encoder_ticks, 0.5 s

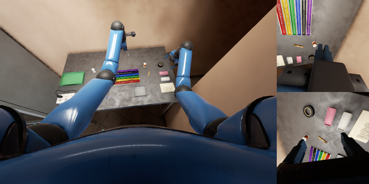R joints 13 38 71 15 -94 -128, 696 -292 200, 29 21 -93, -82 -45 -35, 94. L joints -11 54 58 1 -91 106, 770 81 297, 35 -8 -93, 93 9 34, 5. Torso joints 792. Camera 93 -2 847, 45 -2 -89, -4 -100 0
2190,2481,2851,2224,975,586,94,1925,2659,2713,2057,1012,3249,5,792

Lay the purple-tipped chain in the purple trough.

2190,2481,2851,2223,975,586,94,2005,2528,2767,2059,1139,3170,6,792
